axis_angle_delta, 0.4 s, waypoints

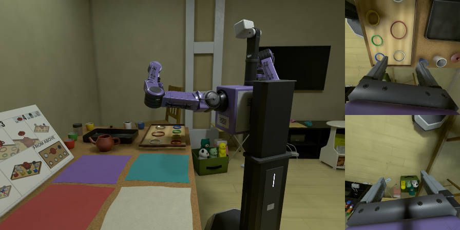R 474 -492 258, 0 0 -100, 0 100 0, 94. L 399 444 218, 0 -1 -100, 55 84 -1, 76. Base. Camera -814 782 410, 91 -34 -22, -35 -94 -1

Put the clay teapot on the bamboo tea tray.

right position: 0.0 0.0 0.0; rotation: -0.60 -0.80 0.05 0.1
left position: -1.7 5.1 -0.8; rotation: 0.04 -0.01 -1.00 9.5
